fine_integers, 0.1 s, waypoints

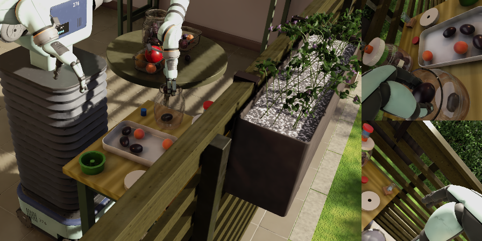R 432 -360 381, 0 0 -100, 100 0 0, 81, tips 13 -10 103, 18 89 104, 3 90 105. L 472 106 159, -16 20 -97, -71 66 25, 29, tips 11 -32 104, 18 -73 107, 4 -74 106. Base. Camera 1127 -1040 939, -37 73 -58, 86 50 8
43166,-35950,38085,22218,22204,54,8060,1260,-1034,10330,1784,8898,10428,338,8962,10528,47243,10627,15896,12037,-28003,-3775,2903,1134,-3189,10403,1767,-7300,10737,439,-7404,10595,0,0,0

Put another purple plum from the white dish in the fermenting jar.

43059,-35930,38133,22227,22215,-3,8060,1258,-1031,10331,1785,8895,10429,337,8960,10529,47179,10688,14734,12142,-28178,-3373,1453,1128,-3701,10221,1737,-6968,10757,455,-7132,10568,11,4,-2
